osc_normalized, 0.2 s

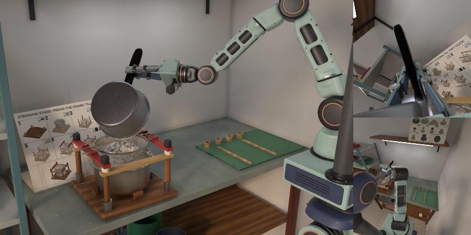R 613 414 1270, 78 62 -3, 44 -58 -68, 18. Base. Camera -587 1080 1551, 77 -56 -32, -58 -81 1

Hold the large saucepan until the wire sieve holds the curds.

[0.022, -0.033, -0.031, 0.040, 0.030, 0.002, 1.00, 0.000, 0.000, 0.000]
